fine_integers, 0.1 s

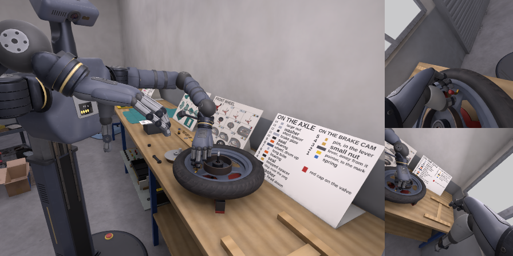R 469 -241 367, 21 15 -97, 79 55 26, 96, tips 15 -11 124, 21 103 125, 4 105 126, -13 105 122, -28 103 103. L 491 120 123, 0 1 -100, -11 99 1, 18, tips 15 -30 125, 24 -63 125, 6 -63 125, -10 -40 66, -21 -39 60. Base. Camera 694 -568 523, -29 89 -34, 95 32 2
46934,-24077,36693,13847,26613,3465,9600,1520,-1056,12355,2091,10303,12513,374,10480,12557,-1276,10502,12170,-2764,10315,10292,49115,12031,12292,1804,-31337,-212,1795,1536,-3012,12464,2398,-6292,12524,592,-6324,12549,-1015,-4038,6600,-2113,-3882,5963,0,0,0

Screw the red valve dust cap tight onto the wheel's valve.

46970,-24086,36707,13847,26610,3466,9600,1517,-1092,12318,2094,10455,12496,446,10481,12563,-1280,10577,12169,-2744,10278,10311,49050,11945,12300,6472,-30715,-60,1766,1530,-3000,12465,2397,-6297,12523,591,-6330,12547,-1019,-4045,6593,-2114,-3929,5925,-3,-5,1
